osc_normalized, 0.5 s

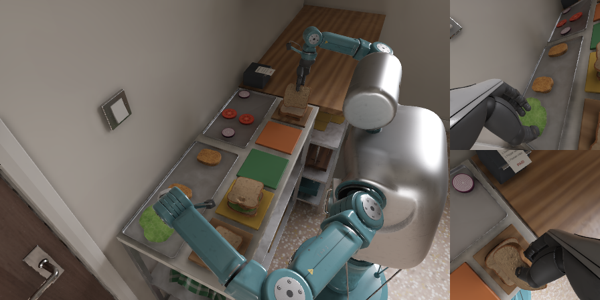R 420 -392 124, -7 72 -70, 7 -69 -72, 1, tips 16 41 122, 20 56 124, 4 58 124. L 550 393 144, 0 0 -100, -83 56 0, 30, tips 15 -24 124, 21 -69 125, 4 -69 126. Base. Camera 198 718 864, 34 -62 -71, -90 -44 -4

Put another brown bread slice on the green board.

[-0.007, 0.061, 0.122, 0.000, 0.000, 0.000, 1.00, 0.000, 0.000, 0.000, 0.000, 0.000, 0.000, 0.000, 0.000, 0.000, 0.000, 0.000, 0.000, 0.000, 0.000, 0.000, 0.36, 0.000, 0.000, 0.000, 0.000, 0.000, 0.000, 0.000, 0.000, 0.000, 0.000, 0.000, 0.000]
